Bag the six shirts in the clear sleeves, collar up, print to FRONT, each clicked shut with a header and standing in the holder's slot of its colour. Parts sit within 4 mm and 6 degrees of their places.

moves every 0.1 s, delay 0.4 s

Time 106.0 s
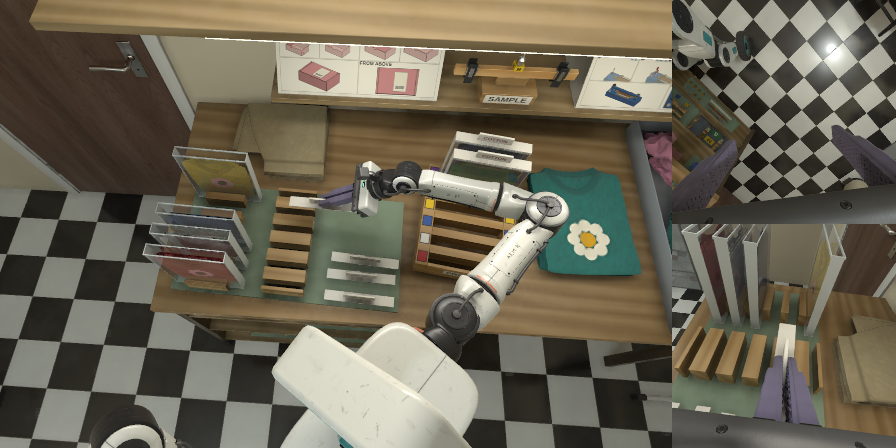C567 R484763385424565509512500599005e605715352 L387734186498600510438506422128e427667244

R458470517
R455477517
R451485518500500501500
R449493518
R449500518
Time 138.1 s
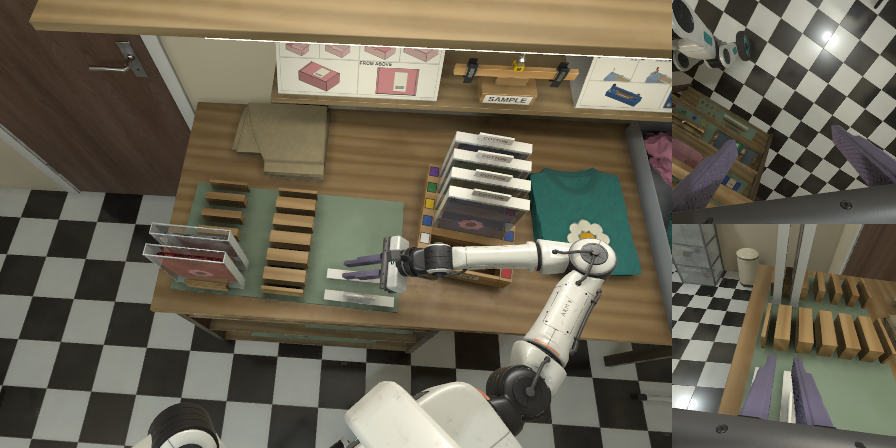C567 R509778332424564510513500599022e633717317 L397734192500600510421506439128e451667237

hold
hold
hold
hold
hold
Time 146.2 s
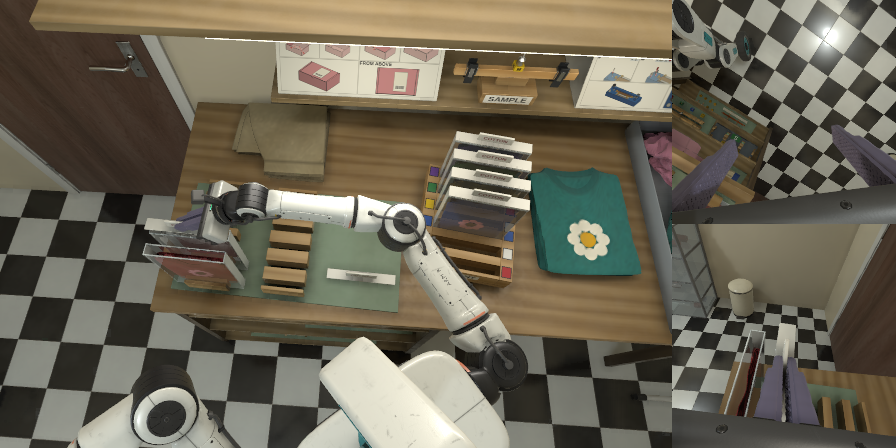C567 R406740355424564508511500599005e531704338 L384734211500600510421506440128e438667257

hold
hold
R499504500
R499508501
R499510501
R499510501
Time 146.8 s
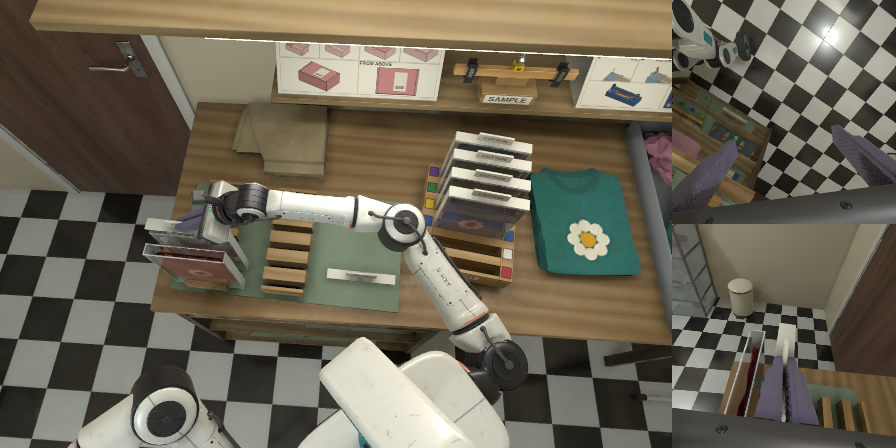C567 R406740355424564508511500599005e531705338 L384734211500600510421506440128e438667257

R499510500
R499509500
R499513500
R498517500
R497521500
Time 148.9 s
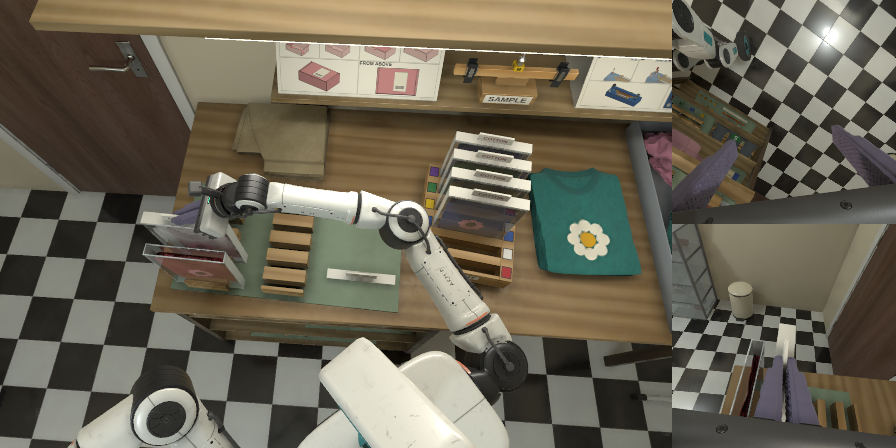C567 R413730355423564509512499599005e539699342 L384735211500600510421506440128e438667257

R554500505500501500500e554499507
R554499505
R555499505
R555500505
R554500505500501500500
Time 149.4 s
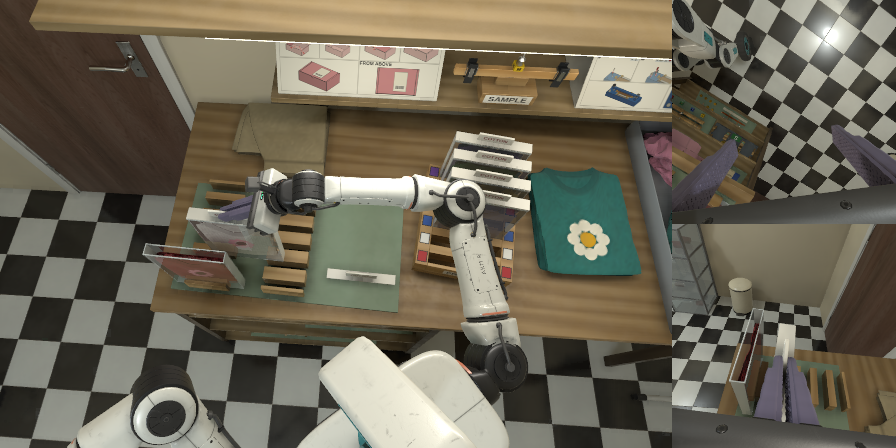C567 R443730358423563510513500599005e569698349 L384734212501600510421506440128e438667257

R554500505
R554499505
R554499506
R554500506e546510478
R554500505500501500500e544508474
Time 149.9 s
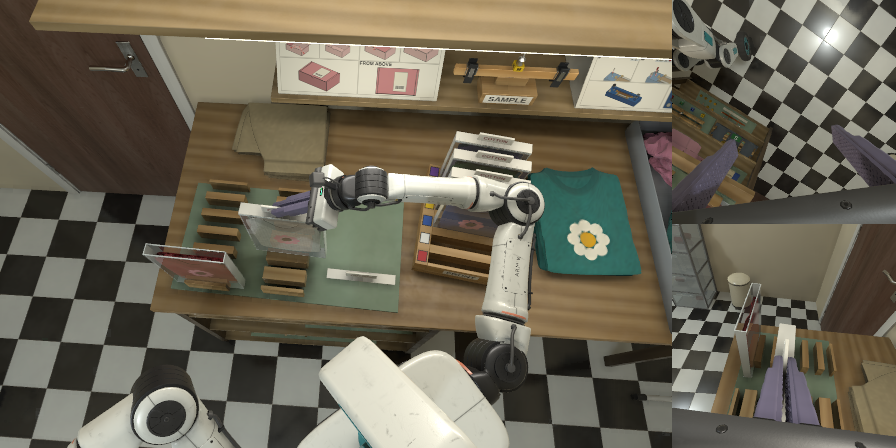C567 R470730360423563511514500599005e598703346 L384734211500600510421506440128e438667256

R554500505
R554499505
R555499505500501499500
R555500503
R554499502499501499500
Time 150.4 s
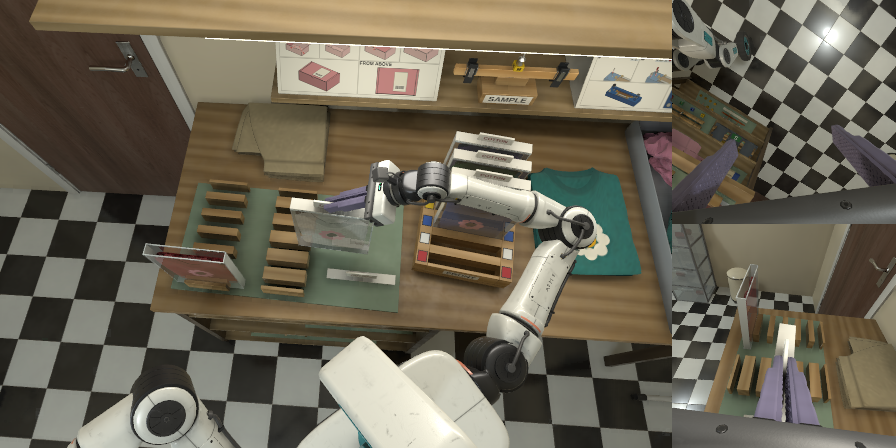C567 R500730363424563512515500599005e623709333 L384734211500600510421506440128e438667257

R555499502499501499500
R555498502500501499500
R555499501500501499500
R555498501500501499500e513513472
R555499501500501499500e511513474
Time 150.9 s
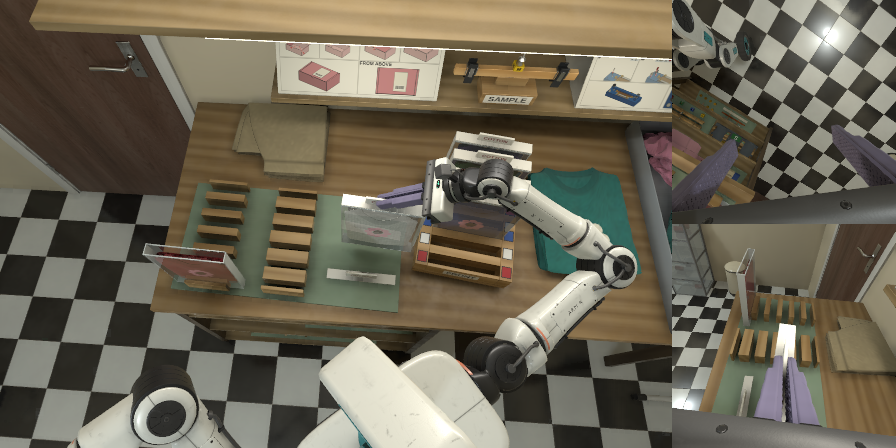C567 R530729365425564513517500599005e639716315 L384734211500600510421506440128e438667257

R554499501500501499500e509511476
R554499500499502498500e506509481
R552498499
R547499498500501499500
R534500497500500499500
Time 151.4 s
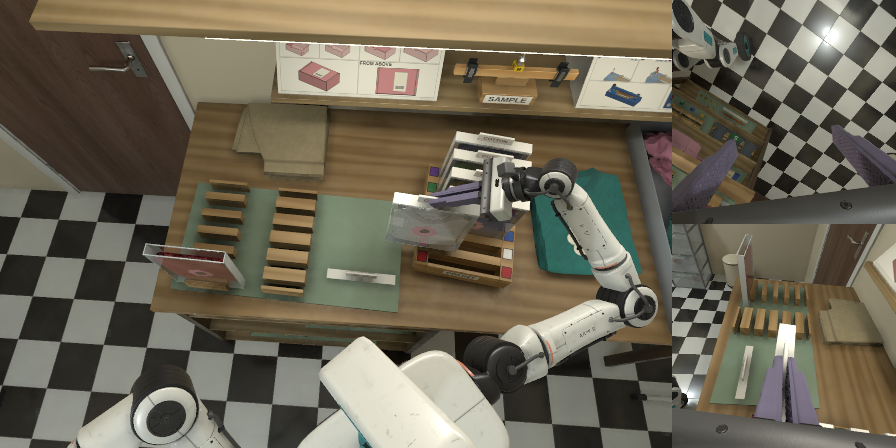C567 R563729365426566515519500598005e646723299 L384735211500600510421506440128e438668257

R521500498
R510500499500500499500
hold
R500499500
hold
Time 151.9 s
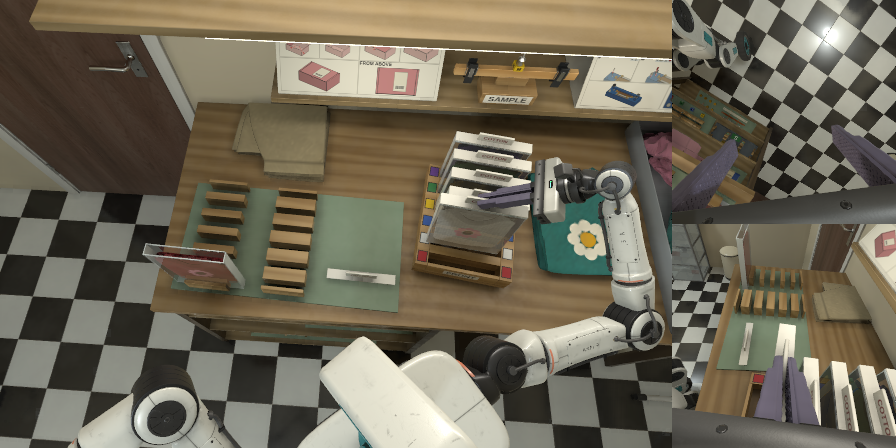C567 R584729364428568515521500598005e648725293 L384734211500600510421506440128e438667257

hold
R499500500
R499501500
R498505500499500501500
R498508500
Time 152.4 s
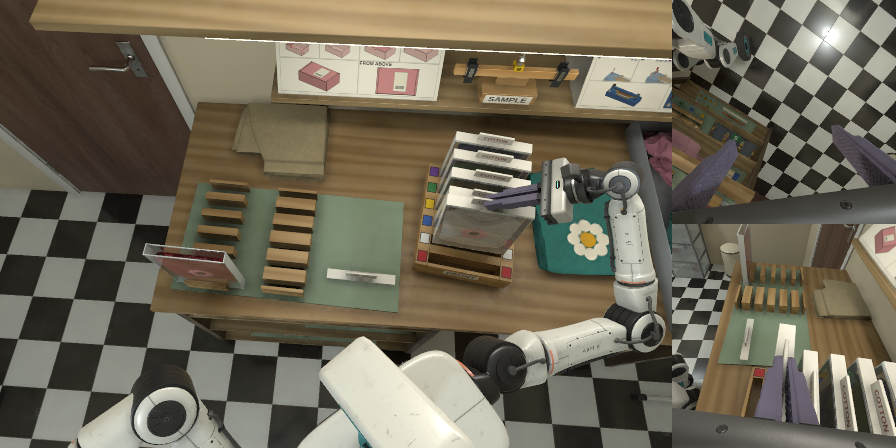C567 R585729364428568516521500598005e648725293 L384734211500600510421506440128e438667257

R498511500
R499515500
R505519499501500503500e501511488
R511522497501500505500
R510521497501500505500
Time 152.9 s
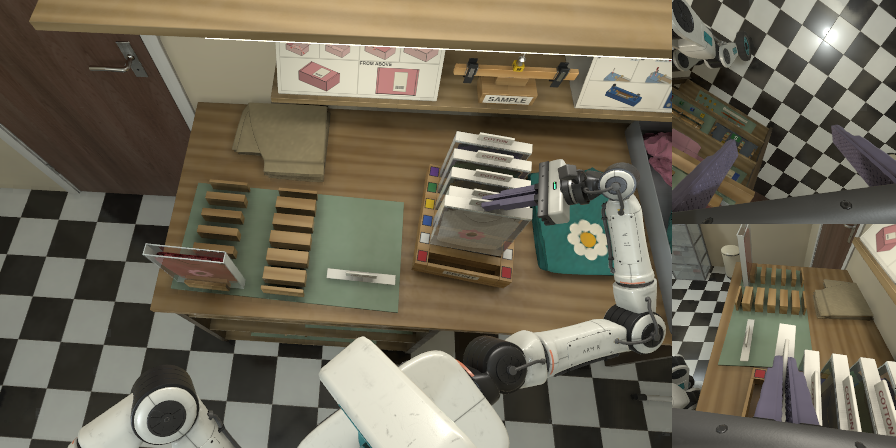C567 R584733364428568515521500598005e648725291 L384734211500600510421506440128e438667257

R507517498501500503500
R503508500
hold
hold
hold
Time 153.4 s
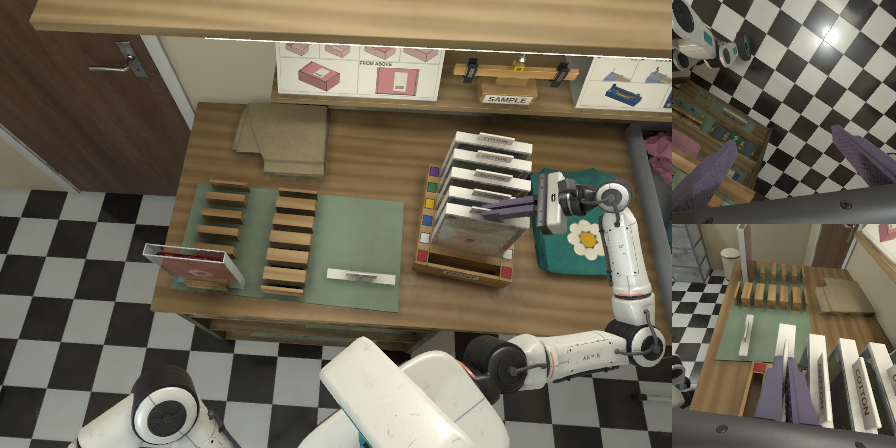C567 R588744363424563516521500598005e649730283 L384734211500600510421506440128e438667257

R500501500500500500517
hold
hold
hold
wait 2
R498497500
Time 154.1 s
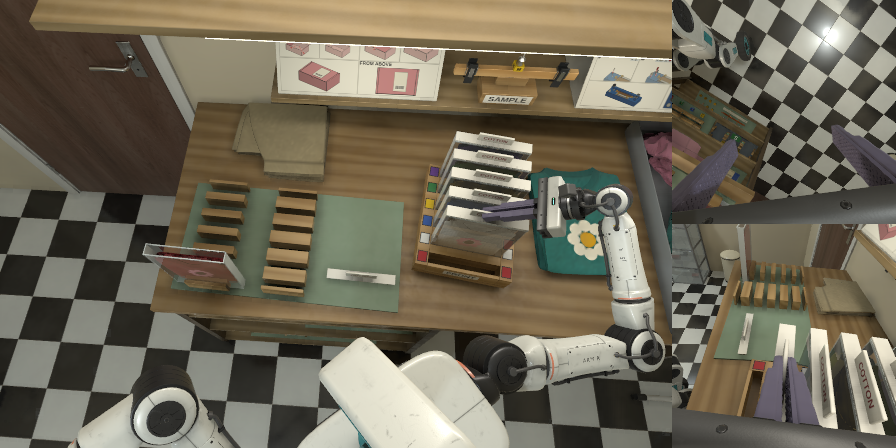C567 R588744363424563516521500598021e649731283 L384735211500600510421506440128e438667257

R491491502
R481485502
R469480500499499499500
R459481497
R452490490500499498500e497494516
R449498485500498497500e497496515
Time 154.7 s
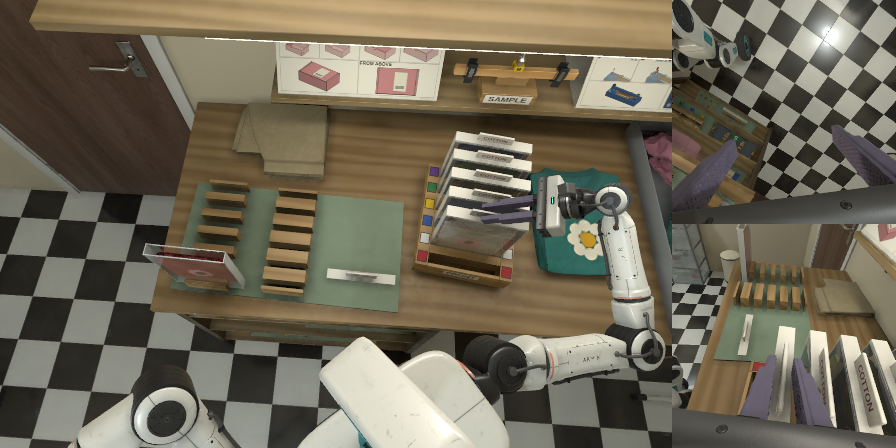C567 R586742363424563516521500598022e649729285 L384734211500600510421506440128e438667257

R450504483499498497500e496493517
R454508484499498498500
R462509487500498499500
R471508490500498499500
R478508493500499499500
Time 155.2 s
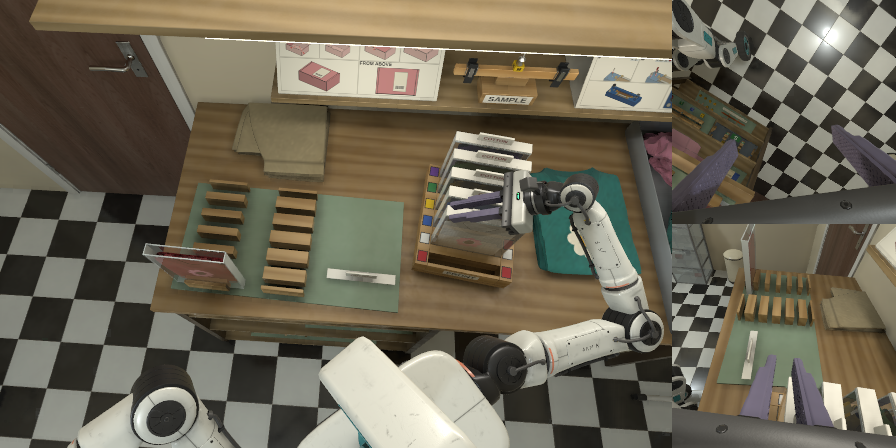C567 R561736359427567514518500598022e647725295 L384734211500600510421506440128e438667257

R477509493500499499500
R468512489500498498500
R461515487499498497500
R463514488
R470511490500499498500
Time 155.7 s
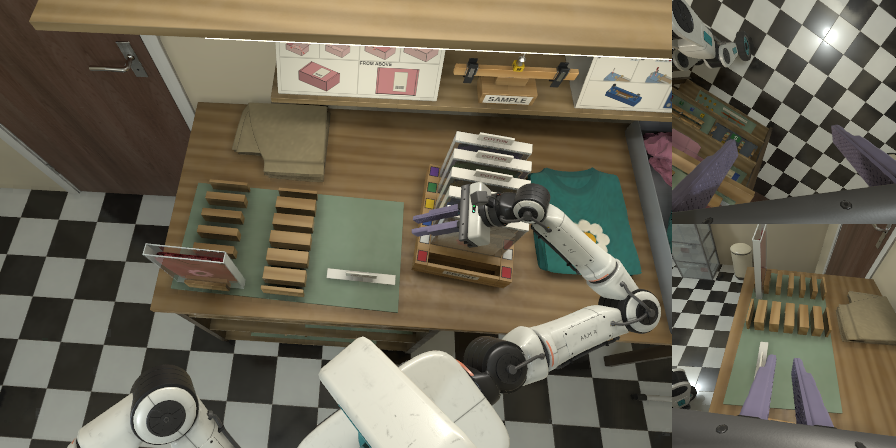C567 R541741352429570511515500599022e645721303 L384734211500600510421506440128e438667257

R478509492
R481512494500499499500
R478523493500499499500
R477535493500499499500
R484545495500499499500
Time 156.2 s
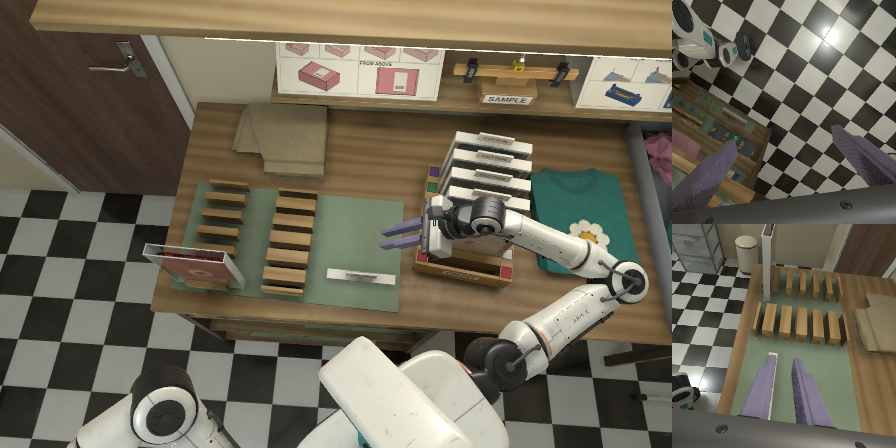C567 R523748347432573508513500599022e638716316 L384734211500600510421506440128e438667257

R492552497
R498554499
R501554500
R501553500
R501547500
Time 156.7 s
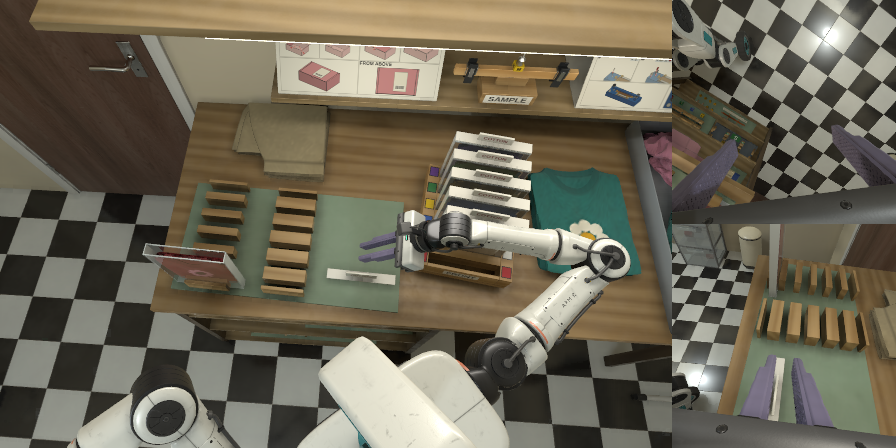C567 R513769344434574507511501599022e632716324 L384734211500600510421506440128e438667257

R501534500
R501521501e494501507
R500510501
R500502501
hold
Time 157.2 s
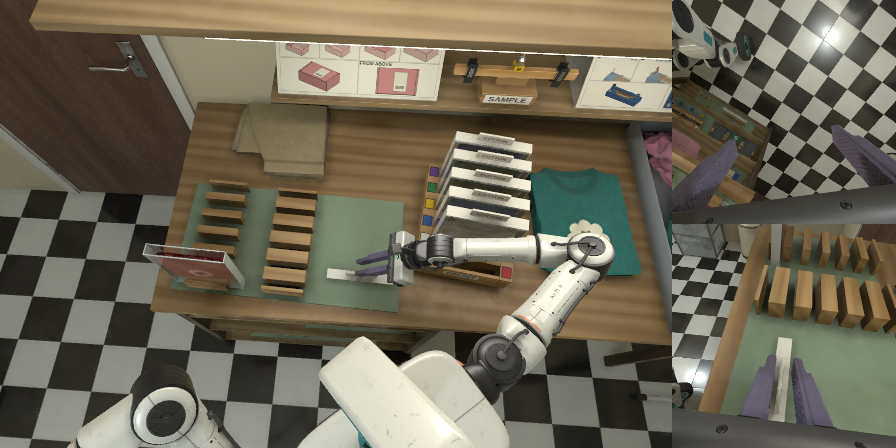C567 R514795343433574507511501599022e629720328 L384734211500600510421506440128e438667257

hold
hold
R500508500
R500517500
R500521500
R500519500
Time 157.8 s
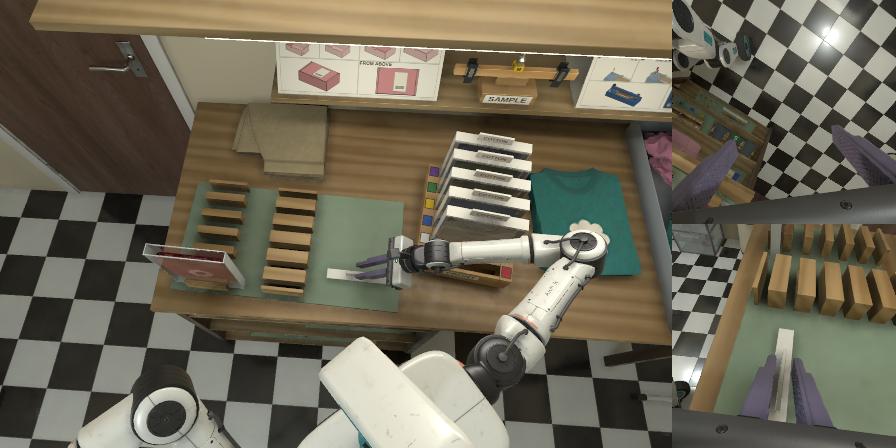C567 R514798344433574507511500599022e628720329 L384734211500600510421506440128e438667257

R501511500
R501504500
hold
R500500500500500500478
hold
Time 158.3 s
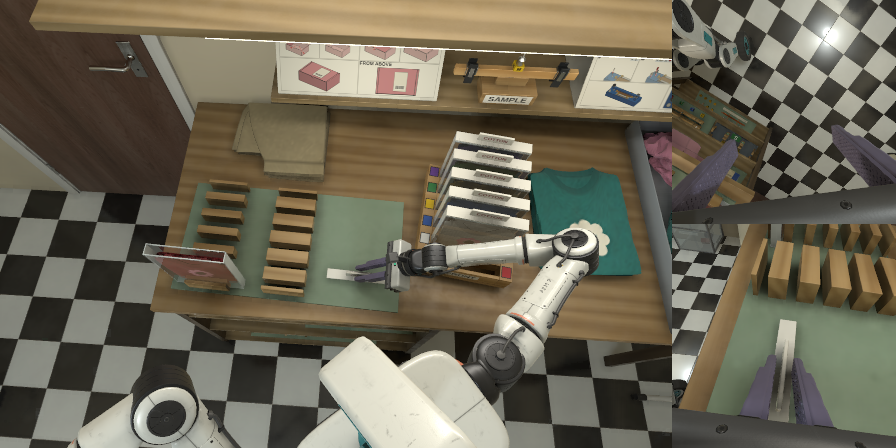C567 R514806344433574507511500599022e625722331 L384734211500600510421506440128e438667257

hold
hold
hold
hold
hold
hold
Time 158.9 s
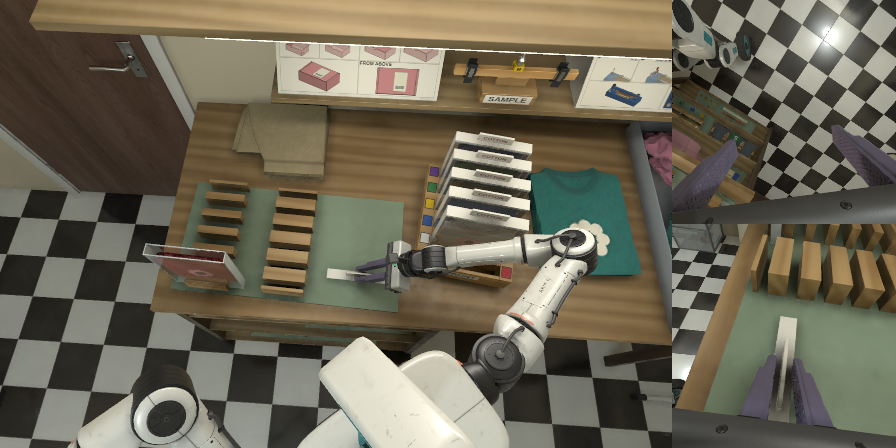C567 R514807344433574507511500599005e625722331 L384734211500600510421506440128e438667257

hold
hold
R500500499
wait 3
R500490500
R499478500
R496466500
R489457499
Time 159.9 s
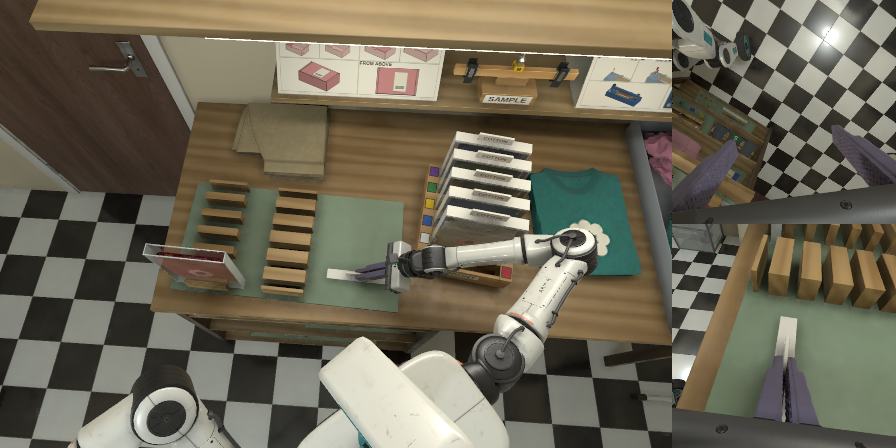C567 R514807343433574507511500599005e625722331 L384734211500600510421506440128e438667257

R476456499501500500500
R465460499
R460463498500500500500
R460463498e464487525 Le500500500
R460463498
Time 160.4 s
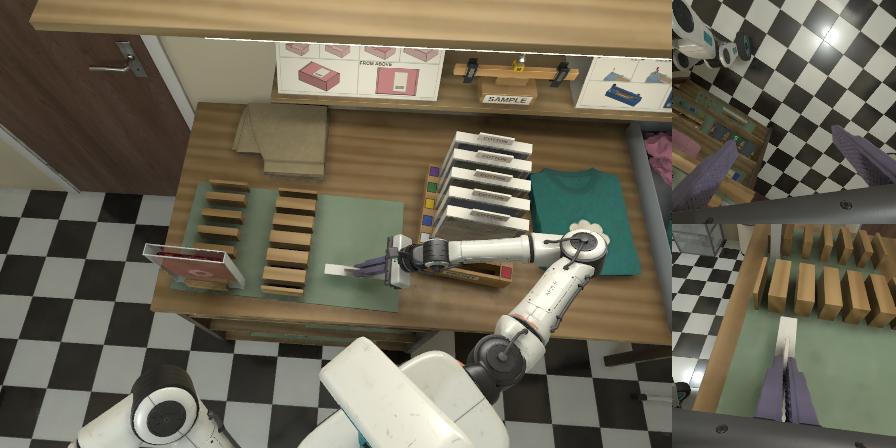C567 R510790343434574508511500599005e626719331 L384734211500600510421506440128e438667257

R460463498
R459463498
R459463499
R460463498
R460464498e458477506
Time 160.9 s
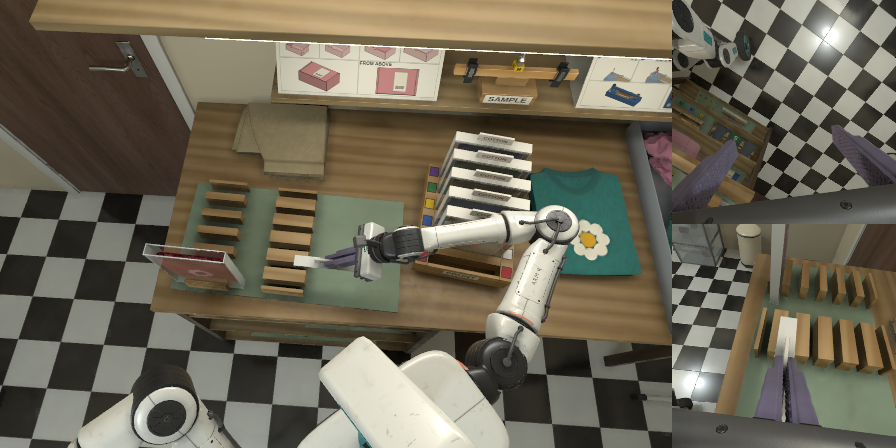C567 R488769342434575508511500599005e605713344 L384734211500600510421506440128e438667257

R457466498
R455470499
R452477499
R449485499
R446492500
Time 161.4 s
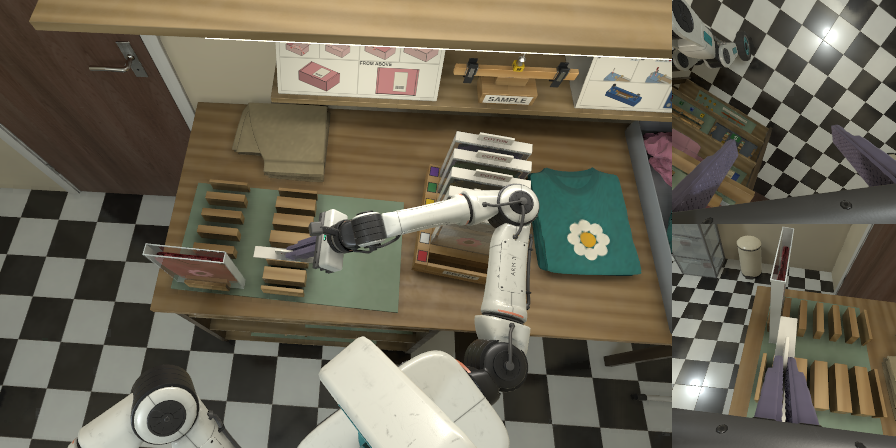C567 R463747341434575507511500599005e581702350 L384734211500600510421506440128e438667257

R445499500
R446503500
R446504501
R447503501
R450504501
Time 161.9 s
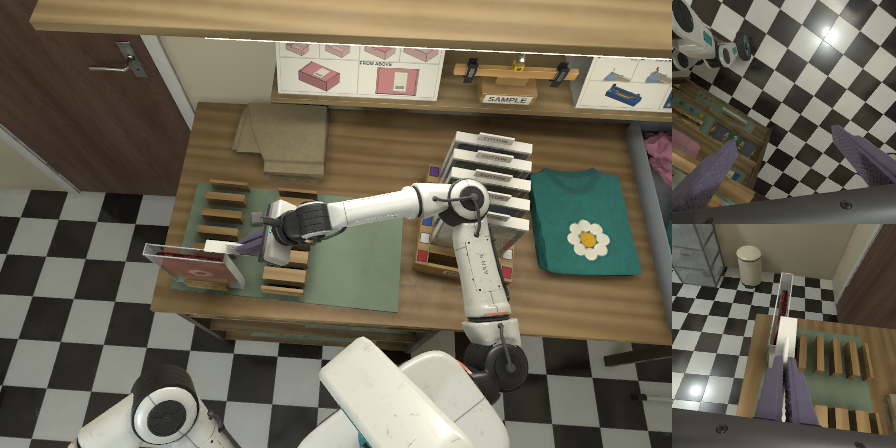C567 R437740341434575507511500599005e553698347 L384734211500600510421506440128e438667257

R462506502
R475507503
R488504503
hold
hold
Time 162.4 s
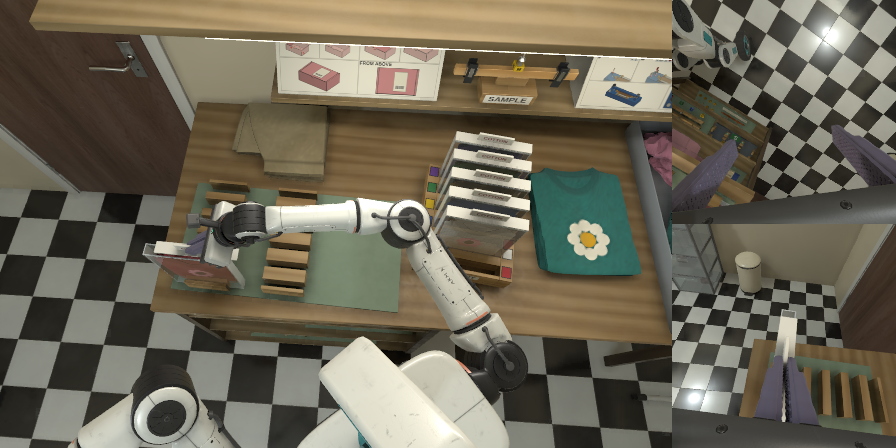C567 R407742341434575507511500599005e526702334 L384735211500600510421506440128e438667257

hold
hold
hold
R500503501
R500505501
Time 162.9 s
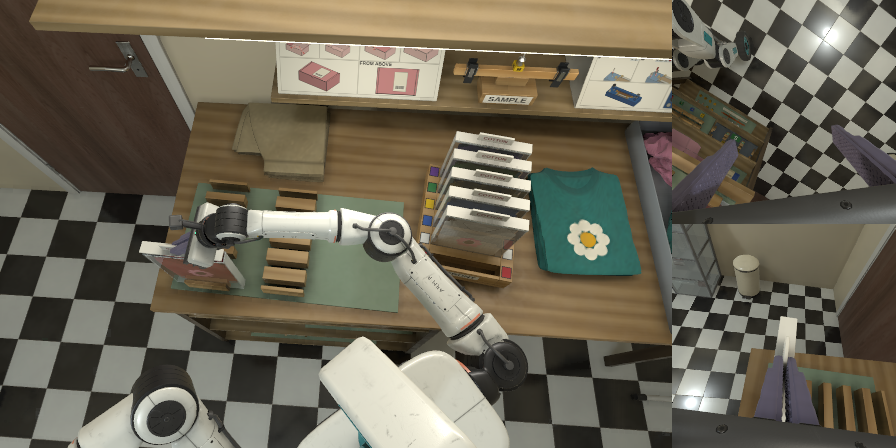C567 R404743341434574508511500599005e524703332 L384734211500600510421506440128e438667257

R500507500
R500509500
R499513500
R498517500
R498521500
R498525501
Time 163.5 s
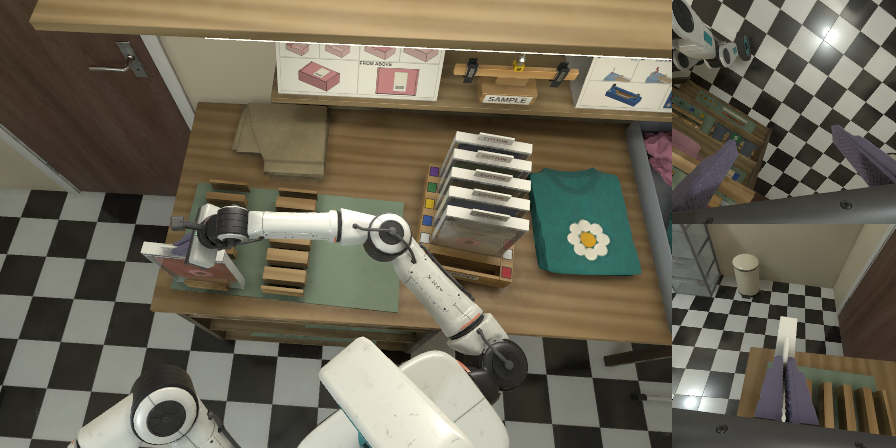C567 R404747342434574508511500599005e524704333 L384734211500600510421506440128e438667257

R497525501
hold
hold
R498518501
R498509501
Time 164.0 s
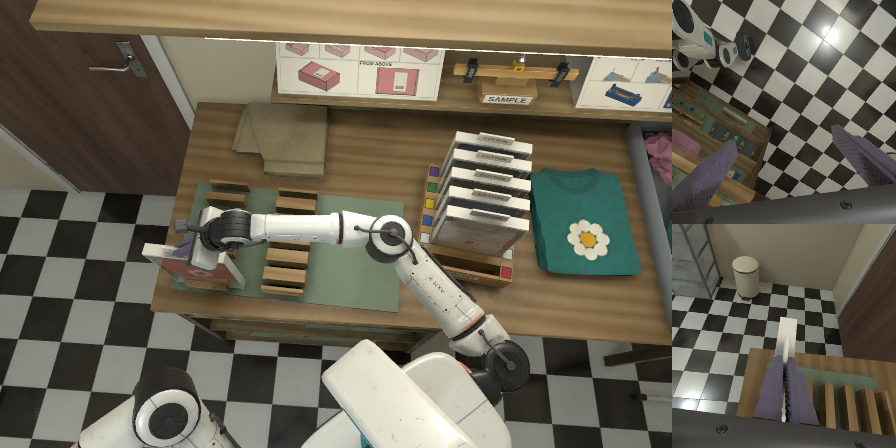C567 R404748342432573508511500599005e524706333 L385734211500599510421506440128e438667257

R498490501499500498500
R500470500500500499500
R502454498
R508456499
R521472500500500502500
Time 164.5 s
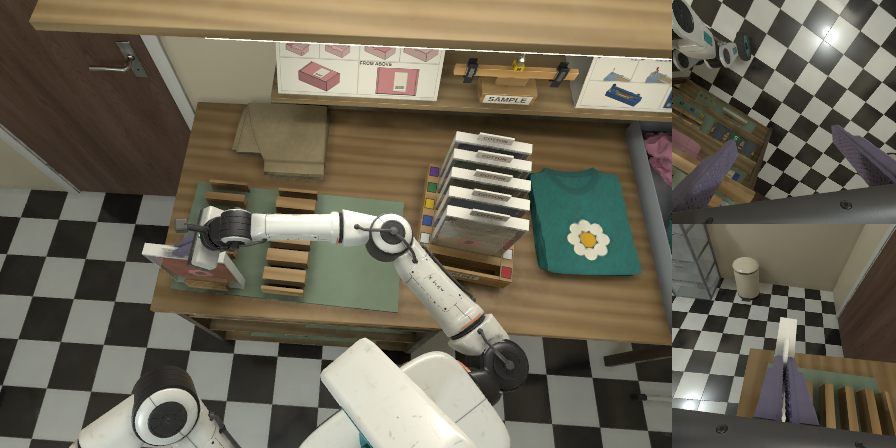C567 R404745342433574507511500599005e524705333 L384735212500600510421506439128e438667257

R536488503
R548497507e548494529
R553499509e551494525
R554500510500500499500
R554501511500501499500
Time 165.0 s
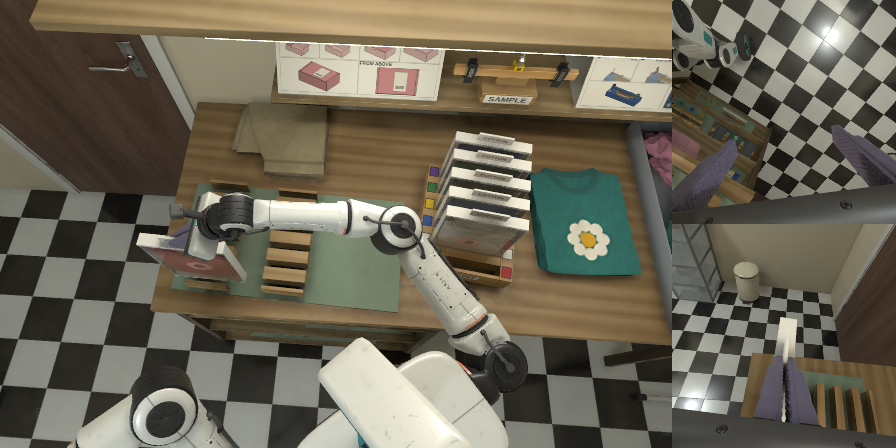C567 R413730342432573508512500599005e533696337 L384735211500600510421506440128e438667256

R553500512
R554499512
R554499512499500500500
R554500512499501500500
R553500512
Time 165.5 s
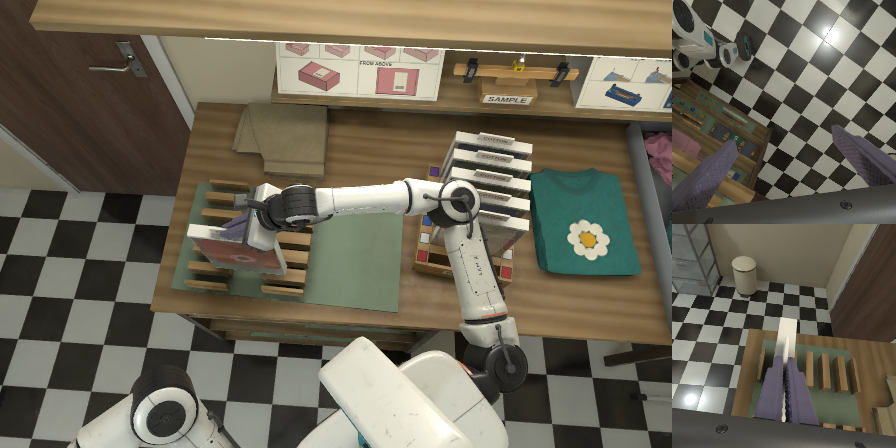C567 R445730348432573509513499599005e561695348 L384734211500600510421506440128e438667256

R553500512
R554501512500501499500e551507490
R554500512
R554499512
R554500512
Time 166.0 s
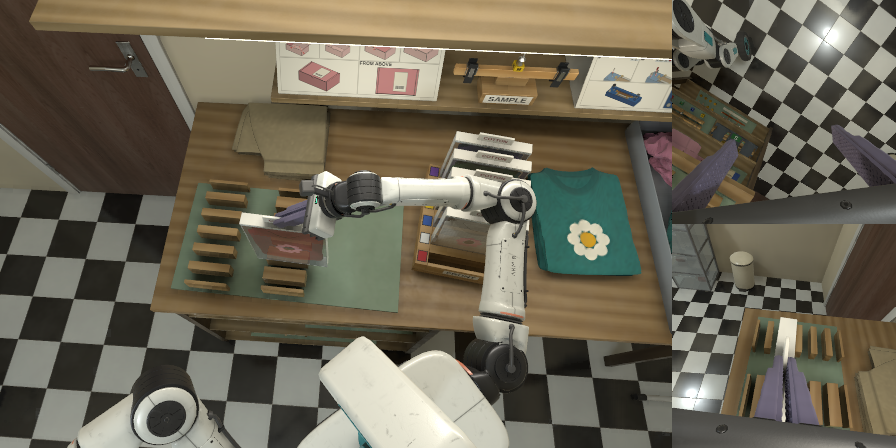C567 R474730355432573510514500599005e590701348 L384734211500600510421506440128e438667256

R553500512500501500500
R553500512
R554500509
R554499505500501500500
R554499498500501499500
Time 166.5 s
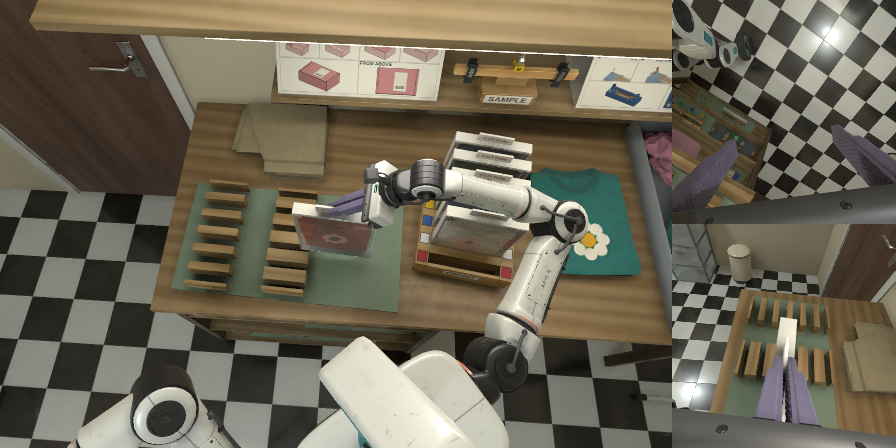C567 R501730361432573511515500599005e616707338 L384734212500600510421506440128e438667257

R554499492499501498500
R554498489
R554498488500501499500
R553499488500502499500e520516463
R553499488499502498500e516517467
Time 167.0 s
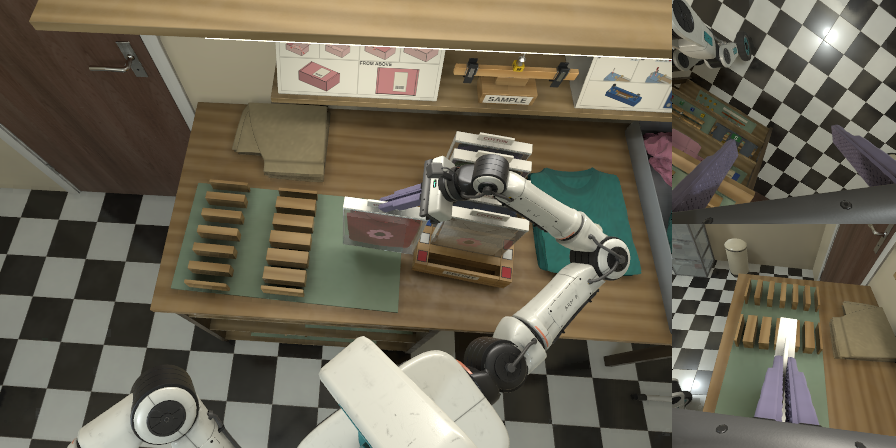C567 R531730361433574512517500599005e635714321 L384734211500600510421506440128e438667257

R553499488e513516468
R553499488500501498500e511515468
R551499489e507513473
R546499490499501498500
R534500493
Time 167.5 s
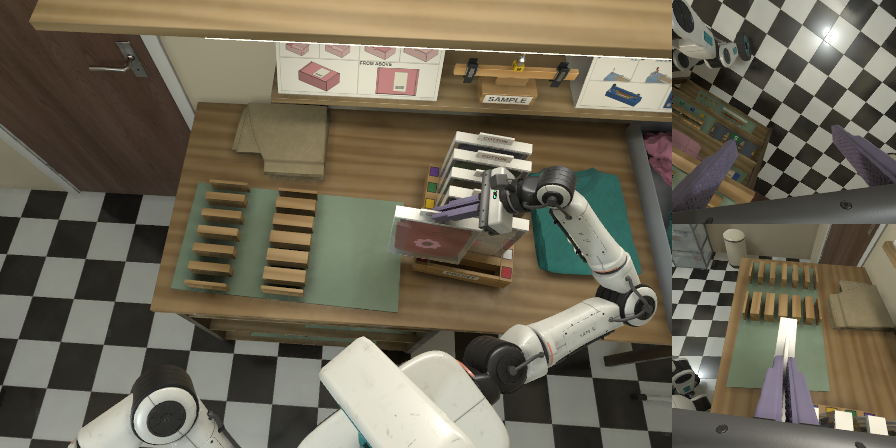C567 R561729355435575513520500598005e646722301 L384734211500600510421506440128e438667257

R521500496
R509500498
R502499500
R500499500500500499500
hold
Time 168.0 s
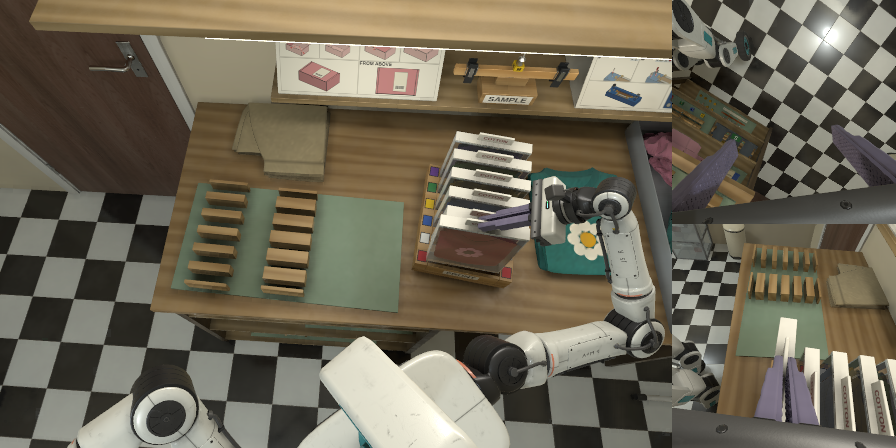C567 R582729350437577514521500598005e648727290 L384734211500600510421506440128e438667257

hold
hold
hold
hold
R500500500
R500502500
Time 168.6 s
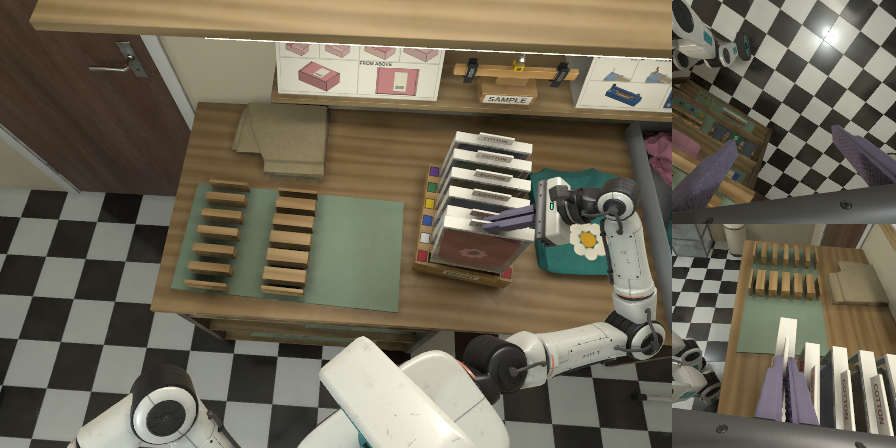C567 R583729350438577513521500598005e648727290 L384734211500600510421506440128e438667257

R499506500
R498509500
R498511500500500501500
R499513500
R505518499500500502500
R510523498501500505500e500516478
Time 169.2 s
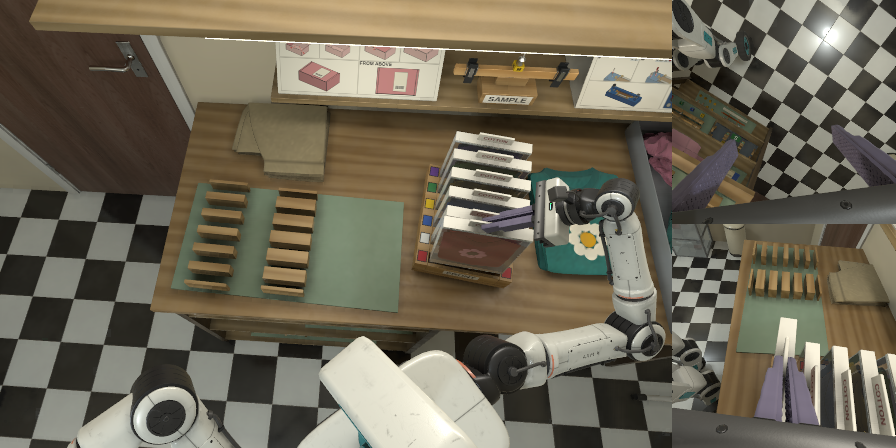C567 R582731350438577513521500598005e648728288 L384734211500600510421506440128e438667257

R510521497501500505500
R506516498
R502509499500500501500
hold
hold
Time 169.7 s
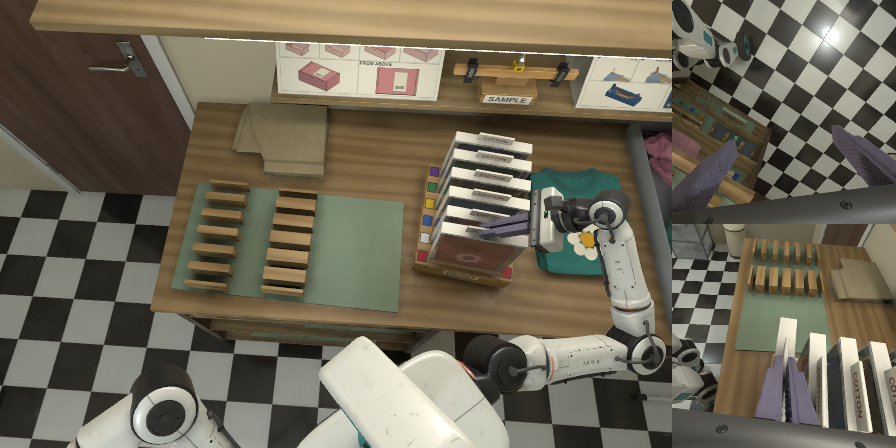C567 R585742349434574514521500598005e649733279 L384735211500600510421506440128e438667257

hold
R500500500
hold
hold
hold
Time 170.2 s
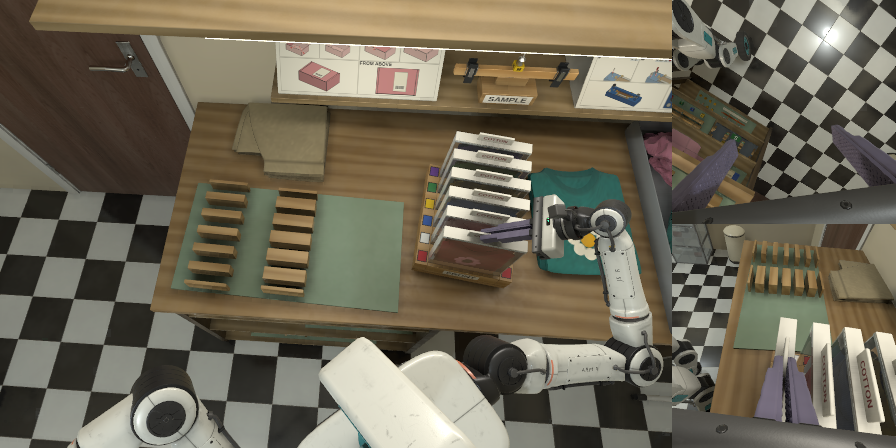C567 R586744349433573514521500598005e649734277 L384735211500600510421506440128e438667257

R500499500
hold
hold
hold
R500500500500500500517
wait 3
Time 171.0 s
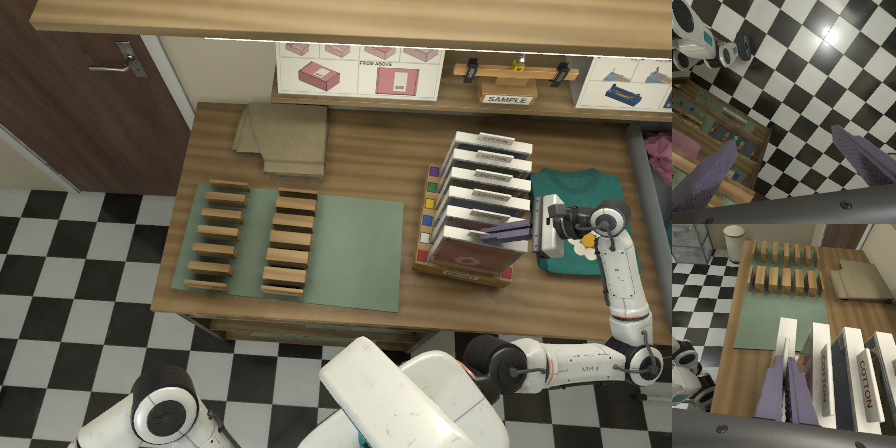C567 R586744349433573514521500598005e649734277 L384734211500600510421506440128e438667257

R499499500
R496495500
R490489502
R480479504
R470472506500500500538
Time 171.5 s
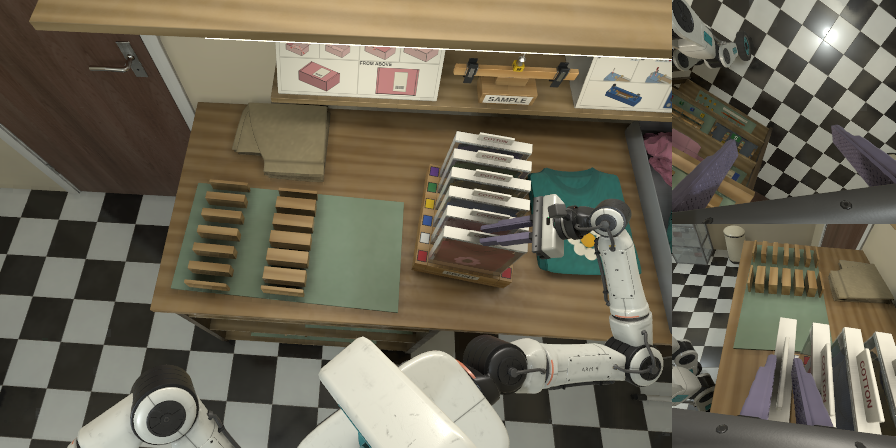C567 R586744349433573514521500598022e649734277 L384734211500600510421506440128e438667257

R461471508
R456474509
R456478509
R461480508
R472486506
